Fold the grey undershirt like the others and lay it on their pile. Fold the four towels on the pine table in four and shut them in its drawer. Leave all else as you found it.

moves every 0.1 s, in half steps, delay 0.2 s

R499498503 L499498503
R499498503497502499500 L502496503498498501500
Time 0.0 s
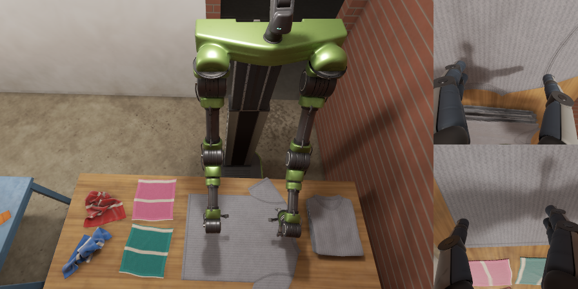C562 R495853308500600500500500400126t500425646i512574647m488574647e495766371 L591853302500600500500500600126t500575645i512426647m488426647e599760363

R499496503494506499500 L505494504494494502500
R497494502491510497500 L508492504489490502500
R494492502488514496500 L511490505488486503500
R489490502485518496500 L513486505485482506500
R488488501481522493500 L517484503482478505500
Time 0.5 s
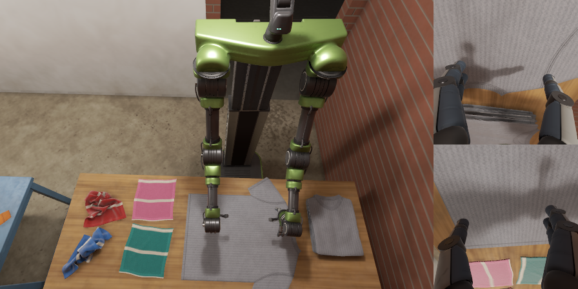C562 R495853307501600498498498400126t500425646i512574647m488574647e495767373 L591853302499600498497502600126t500575645i512426647m488426647e600762366

R486484500478524493500 L519480504478474507500
R483480500476528492500 L523476501476472507500
R477476499476530492500 L526472502474470508500
R476472497474530491500 L526468502474470508500
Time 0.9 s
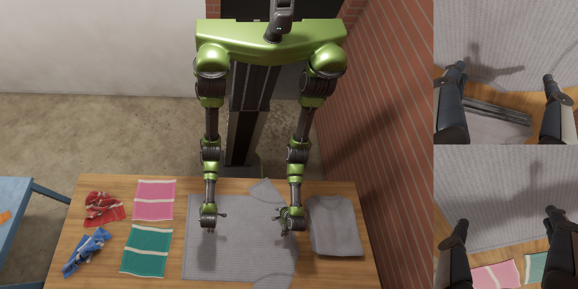C562 R493851307503599487486488402126t500425646i512574647m488574647e493771380 L594850302497599487485512598126t500575645i512426647m488426647e603768375

R472470495473530492500 L527466504474470508500
R472468495473532492500 L527464501472470509500
R469466494473532492500 L530462501472470509500
R468464495473532492500 L530460501472468509500
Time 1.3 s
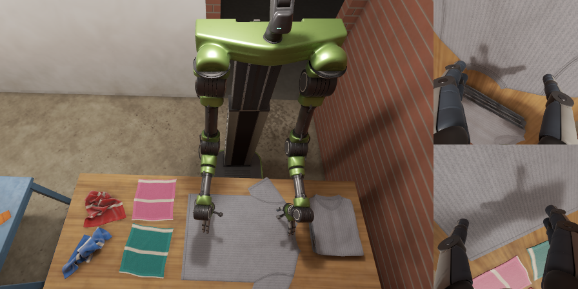C562 R489847306504596472468475409126t500425646i512574647m488574647e492774390 L598845302496596472467525591126t500575645i512426647m488426647e606773387

R467464494474530491500 L530460501474468508500
R466462492476530490500 L529458500475468510500
R463460491481532486500 L530456499480470513500
R462456490485532481500 L534454496485468517500
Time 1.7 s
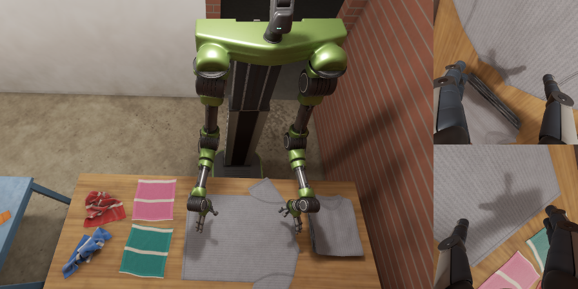C562 R484841304502590457450464421126t500425646i512574647m488574647e491777399 L603839302498590457450536578126t500575645i512426647m488426647e607776398

R458452488488532479500 L534450494490468521500
R454448485490532478500 L535448491491468523500
R450442483492534477500 L537444490491468523500
R448438484492534477500 L538440489490468524500
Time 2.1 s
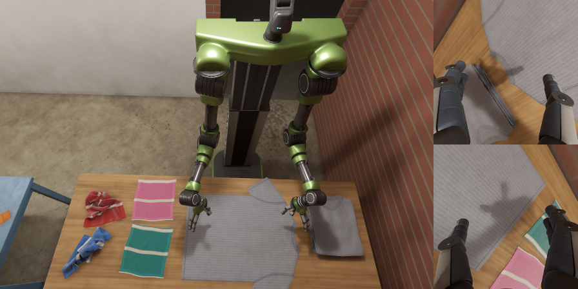C562 R477834302502585448433462436126t500425646i512574647m488574647e490777402 L609831301499585448433538564126t500575645i512426647m488426647e608777404

R443432483492532477500 L538436489490466524500
R441430484492532477500 L539432486491466526500
R439426481492532477500 L540430485492468524500
R435422479492534477500 L541428482492468524500
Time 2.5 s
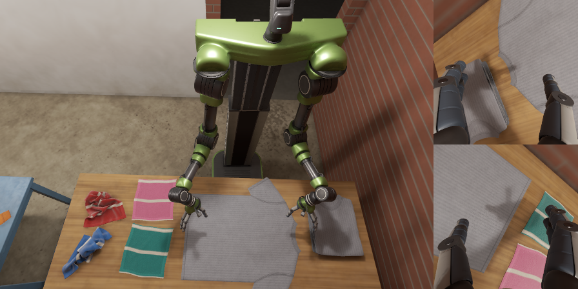C562 R468824299502583444417470453126t500425646i512574647m488574647e487777401 L615821298498582443417530547126t500575645i512426647m488426647e609778405

R432420478492532477500 L543424481491468523500
R429416478490532475500 L543422481491468523500
R431416477492532477500 L543422481491468523500
R434418477493530478500 L541426482492470520500
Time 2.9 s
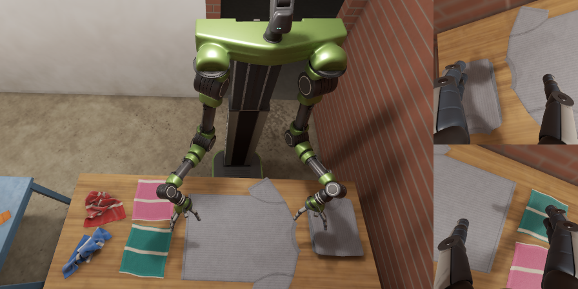C562 R457811295502579439406481471126t500425646i512574647m488574647e483776397 L622809295497579439406519529126t500575645i512426647m488426647e611777404

R440426480493526483500 L536432483493474519500
R446434484494522485500 L533440485494478516500
R455444487494518487500 L527450486495482513500
R462454490495516489500 L522458490495484511500
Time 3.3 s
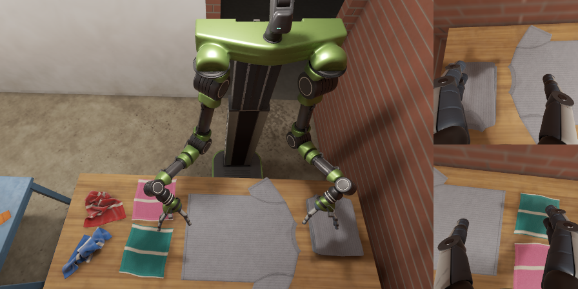C562 R446797291501576436401492489126t500425646i512574647m488574647e477773393 L629796291499576435401508511126t500575645i512426647m488426647e613777401

R476468492497512492500 L515470494496488508500
R486482497 L509482499
R496492501499502498500
R499496503
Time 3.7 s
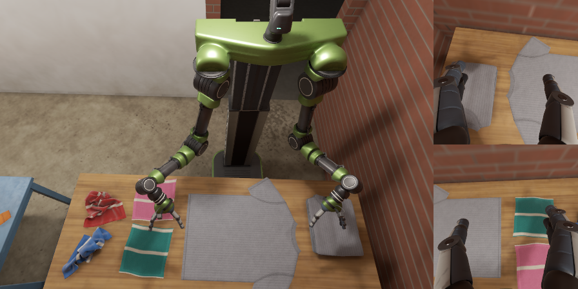C562 R439789288500575433400499499126t500425646i512574647m488574647e473771390 L633789289500575433400501501126t500575645i512426647m488426647e615776399

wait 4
R502498503 L501500504
hold
hold
R502498503
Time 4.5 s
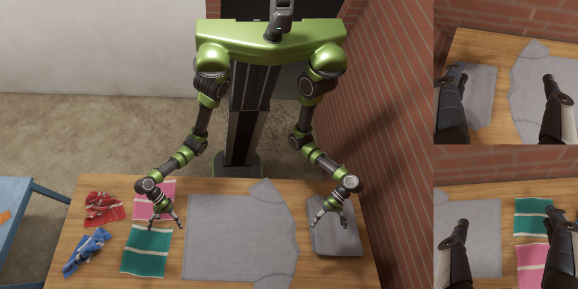C562 R438788288500574433400500500126t500425646i512574647m488574647e472771390 L633788289500574433400500500126t500575645i512426647m488426647e615776399

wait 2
R503504512502500499500t500505500i500495500m500495500 L493502514501498502500t500495500i500505500m500505500
R507510522504500499500t500512500i500488500m500488500 L484508526504498502500t500488500i500512500m500512500
R512520533507500500500 L471514539507496503500t500488500i500512500m500512500
R517526539508500502500t500511499i500489499m500489499 L463518549509494503500t500489500i500511500m500511500
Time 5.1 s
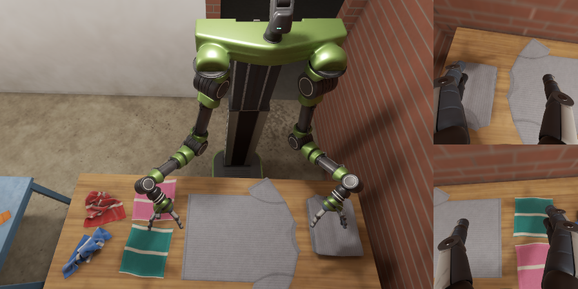C562 R438788288500575433400500500126t500426646i512573647m488573647e473772390 L633788289500574433400500499126t500574646i512427647m488427647e615776400

R520534547510500500500t500511500i500489500m500489500 L456526559511492505500t500489500i500511500m500511500
R521542553513500501500t500511500i500489500m500489500 L449532568512490507500t500489500i500511500m500511500
R525548558517500500500t500512500i500488500m500488500 L444538574514490507500t500489500i500511500m500511500
R527554561517498500500t500511500i500489500m500489500 L440544579516488506500t500489500i500511500m500511500
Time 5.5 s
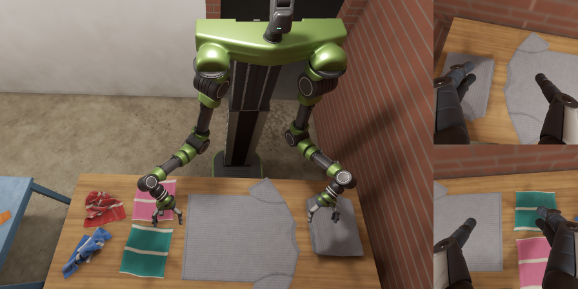C562 R441792294500577437400500500100t500441646i512558647m488558647e476773394 L627791297501578437400498496101t500560646i512442647m488442647e611778407

R527556561517498500500t500511500i500488500m500488500 L438548580517488508500t500489500i500511500m500511500
R527558561517498500500t500512500i500488500m500488500 L438552580517488508500t500489500i500511500m500511500
R527560561519500499500t500512500i500489500m500489500 L440554579517488508500t500489500i500512500m500512500
R526560560519500499500t500507499i500495499m500495499 L445556579517488508500t500497500i500503500m500503500
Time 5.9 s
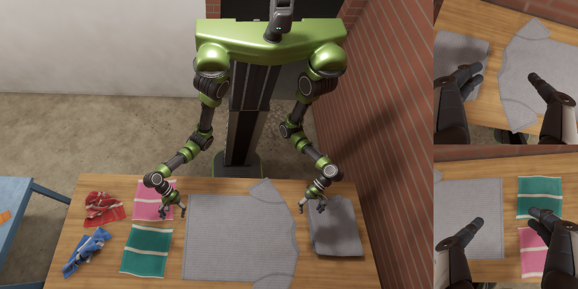C562 R445801304500583444400500499073t500454646i512544647m488544647e480776400 L617799310502583444401495489074t500546646i512455647m488455647e605779420

R526562557517500500500t500502500i500498500m500498500 L446558578516488509500t500487498i500510499m500510499
R525564555518498502500t500506499i500495499m500495499 L447558575516488509500t500498499i500502499m500502499
R526566553518498502500t500515497i500489498m500489498 L450562572516488509500t500488497i500510498m500510498
R525566551519500499500t500504500i500497500m500497500 L452564571517488508500t500502500i500499500m500499500
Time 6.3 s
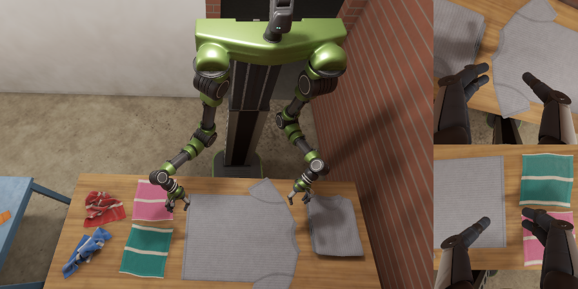C562 R449812315500589453400500499054t500465645i512535646m488535646e485777406 L607808323502588453402492481056t500537646i512464647m488464647e601777434

R525566551519500499500t500496501i500502501m500502501 L453566570517488508500t500502501i500499501m500499501
R524566549517500500500 L454566567517488508500
R523568548517498500500 L456568566516488506500
R523570545517500500500 L459570564518488505500
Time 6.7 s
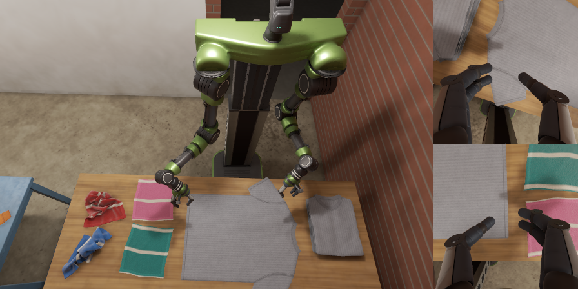C562 R453824323500593463400500498042t500471645i512530646m488530646e489778411 L599819335501593462404490473046t500532645i512468646m488468646e601774446

R522572543520500501500 L462572565518488505500
R521572541520500501500 L462576562519490504500
R521574539520498501500 L463580559519490504500
R520576537517498500500 L463584559518490502500
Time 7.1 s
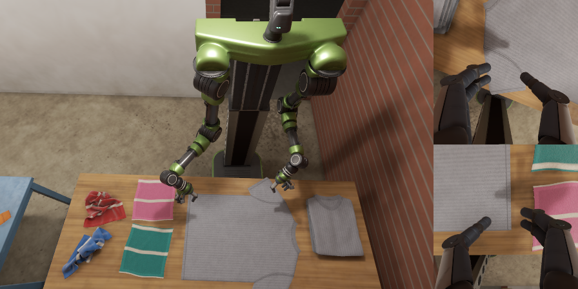C562 R457836331500596473400500498050t500466646i512533647m488533647e492778414 L591831346501596472407491465050t500534646i512467647m488467647e604772454

R520578537517498500500 L466588557518490502500
R519578535517500500500 L468590556518490502500
R517576532517500500500 L472588551518490502500
R516572528517500500500 L474584547518490502500
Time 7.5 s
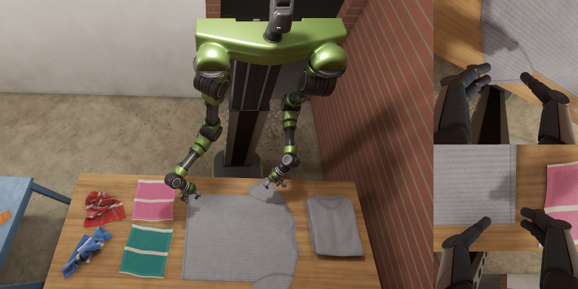C562 R461849338500599484400500497050t500466646i512533647m488533647e493778415 L585846356501599483409494458050t500534646i512467647m488467647e610770456

R514562524514498500500 L478574539516490502500
R513554520513498501500 L482566534513492501500
R511544517510500500500 L486554526511494502500
R509536513507500500500 L490544521508496502500
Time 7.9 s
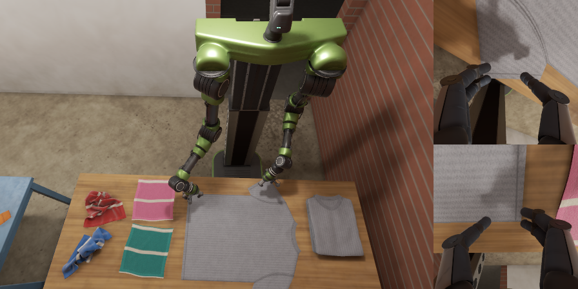C562 R463862343500600494400500497050t500466646i512533647m488533647e492778413 L580860364501600494412498453050t500534646i512467647m488467647e614771453

R504522509504500499500 L493526514
hold
hold
L501500502
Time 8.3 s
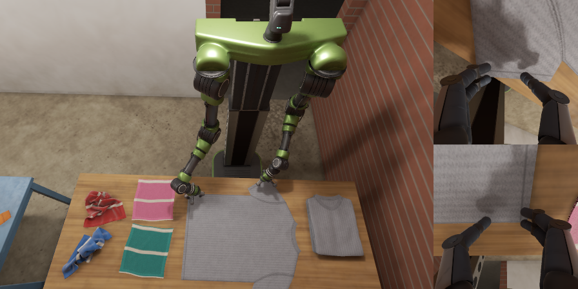C562 R465869345500600499400500496050t500466646i512533647m488533647e491778411 L578869368500600500413500450050t500534646i512467647m488467647e615772450

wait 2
R501506502 L500506500
R501510502 L501514497
R501512502 L501520497
R498508501 L501522497
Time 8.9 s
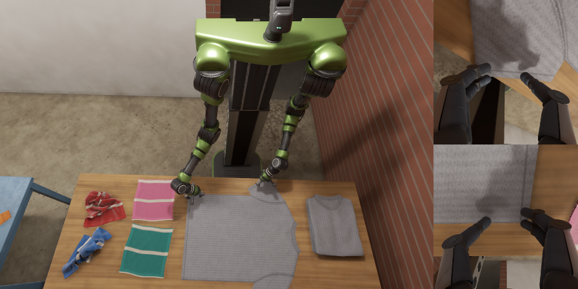C562 R465869345500600500400500496050t500466646i512533647m488533647e490778411 L578869369500600500413500450050t500534646i512467647m488467647e615772450

R499510503 L501524497
R499510503501500502500 L501522497
R501510502 L502516499
R500508500 L502512499
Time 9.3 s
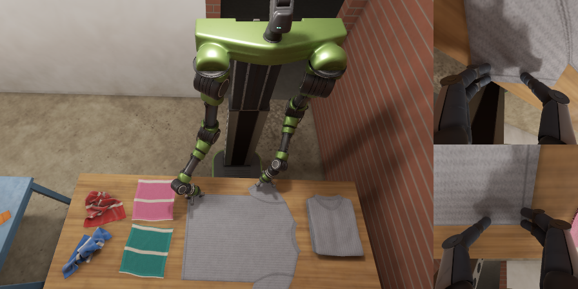C562 R465871345500600500400500496050t500466646i512533647m488533647e490778410 L578873368500600500413500450050t500534646i512467647m488467647e614773448

R500506500 L501510502
R500504500 L501506502
R500504500 L503504501
hold
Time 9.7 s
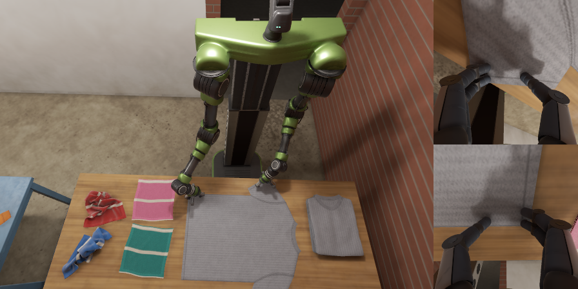C562 R465873346500600500400500496050t500466646i512533647m488533647e489778409 L578874368500600500414500450050t500534645i512467646m488467646e614774447

L501502502
hold
R501500502 L501504502
L501504502t500501500
hold
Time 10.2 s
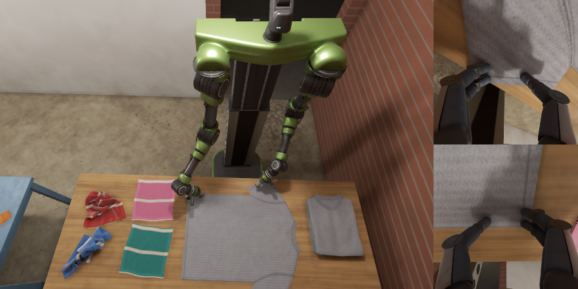C562 R464874346500600500400500496050t500466646i512533647m488533647e489778409 L578874367500600500414500450050t500534645i512467647m488467647e614774447

hold
hold
R500502500
R500504500
hold
hold
hold
R501504502
Lm500499500
Rt500501500 Li500499500
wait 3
R503504501t500505500i500495500m500495500 Lt500495500i500504500m500504500
R506504501 L501506502
R507504500t500505500 Li500505500m500505500
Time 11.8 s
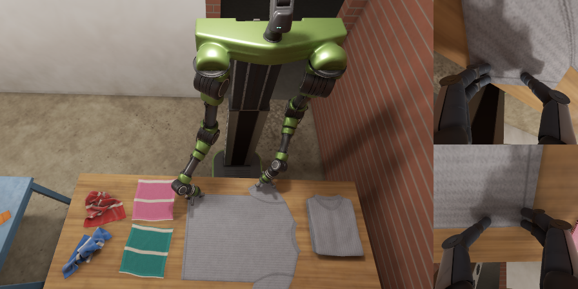C562 R465874346500600500400500496050t500466646i512533647m488533647e489778409 L578874368500600500414500450050t500534645i512467646m488467646e614774447

R510504500t500505500i500495500m500495500 L501504502t500495500i500505500m500505500
R511504502t500505500i500495500m500495500 Lt500495500
R511504502t500505500i500495500m500495500 Lt500495500i500504500m500504500
R511504502t500505500i500495500m500495500 Lt500495500i500504500m500504500
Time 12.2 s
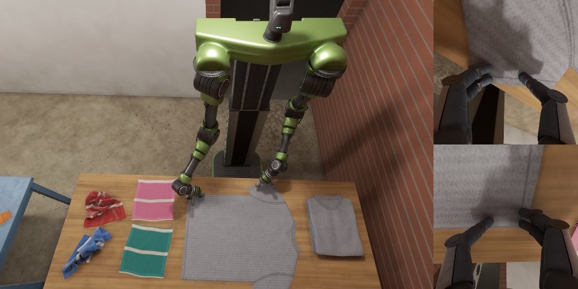C562 R465874345499600500400499496041t500471646i512529646m488529647e489778409 L578874367500600500414500450043t500530645i512471646m488471646e614774447

R511504502t500505500i500495500m500495500 L499506503t500495500i500504500m500504500
R511504502t500505500i500495500m500495500 Lt500495500i500504500m500504500
R509504503t500505500i500496500m500496500 L499504503t500495500i500504500m500504500
R509504503t500505500i500496500m500496500 Lt500495500i500504500m500504500
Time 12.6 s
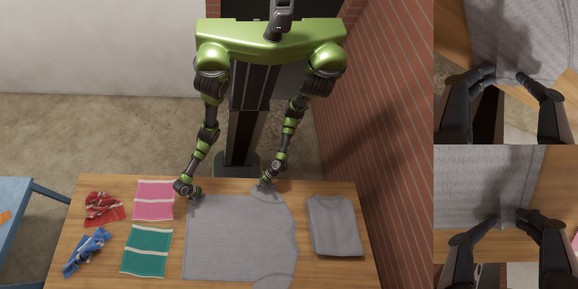C562 R467874345499600500400499496031t500476646i512525646m488524646e490778409 L578874367500600499414500450034t500526645i512475646m488475646e614774447

R511504505t500505500i500496501m500496501 Lt500495500i500504501m500504501
R512504504t500506500i500496501m500496501 L502506503t500495500i500504501m500504501
R512506504i500496500m500496500 Lt500495500i500504500m500504500
R511506502t500506500i500495500m500495500 Lt500495500i500505500m500505500
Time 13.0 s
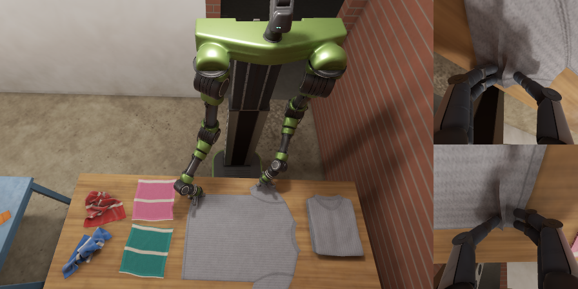C562 R468874345499600500400499496022t500482646i512521646m488520646e490778410 L578874367500600499414500450026t500521646i512479646m488479646e614774447

R511506502t500506500i500495500m500495500 Lt500495500i500505500m500505500
R509504503t500506500i500495500m500495500 Lt500495500i500505500
Rt500506499i500495500m500495500 Lt500494500i500505500m500505500
Rt500506499i500495500m500495500 L502504503t500494500i500505500m500505500
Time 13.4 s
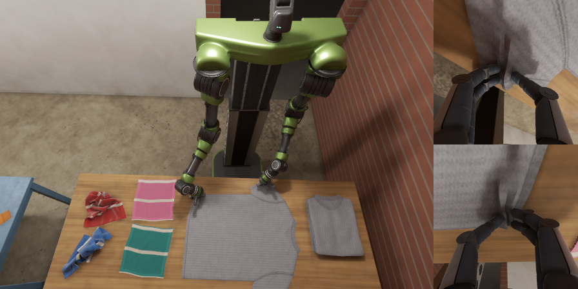C562 R469874345499600500400499496012t500487646i512516647m488515647e491778411 L578874367500600499414499450016t500517646i512483646m488484646e614774447

R503506501t500506499i500495500m500495500 Lt500499500i500505500
Rt500501500i500495500m500494500 L501506504i500505500m500505500
Rt500501499i500495500m500501500 Li500505500m500505500
R502506503i500494500m500501500 Li500505500
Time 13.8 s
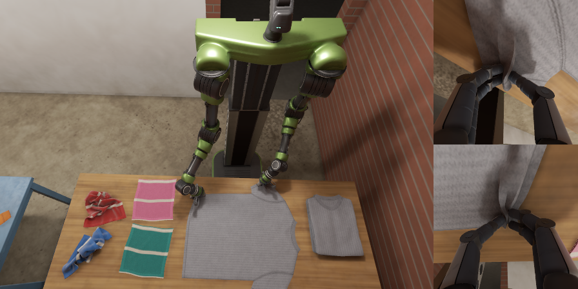C562 R470874346499600500400499496004t500491646i512513647m488511647e491778411 L578874367500600499413499450007t500513646i512489646m488489646e614774447

Ri500494500 Li500505500m500505500
Rt500508497i500496498m500495499 Li500505500m500505500
Rt500518491i500489494m500487495 Li500505500
Rt500527485i500482490m500481491 Li500505500m500505500
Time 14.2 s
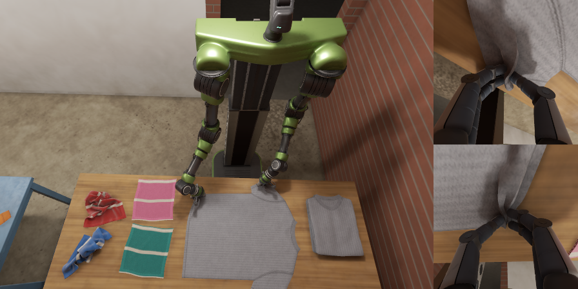C562 R470874346499600500400499496004t500489646i512509647m488511646e491778411 L578874367500600499414499450003t500513645i512494646m488493646e614774447

Rt500528483i500480490m500480490 Lt500495498i500503498m500503498
Lt500484493i500510494m500511494
Lt500475487i500517490m500517490
Rt500526484 Lt500473485i500520489m500519489
